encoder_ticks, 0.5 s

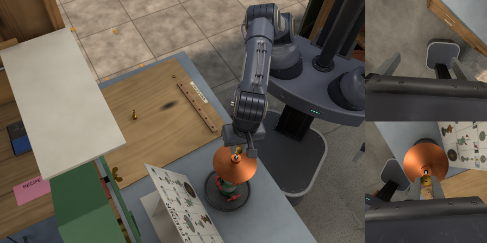R joints -19 50 -1 46 -18 91 -23, 600 -92 333, 0 0 -100, 67 -74 0, 22. L joints -8 12 -9 98 -19 70 5, 424 282 301, 0 0 -100, 0 -100 0, 110. Torso joints 585. Base. Camera 1114 30 1306, -45 -27 -85, -53 85 0
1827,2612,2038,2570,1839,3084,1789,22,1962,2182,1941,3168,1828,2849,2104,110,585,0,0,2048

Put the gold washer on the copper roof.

1835,2613,2037,2616,1839,3037,1796,0,1962,2181,1941,3168,1828,2849,2104,110,585,0,0,2048
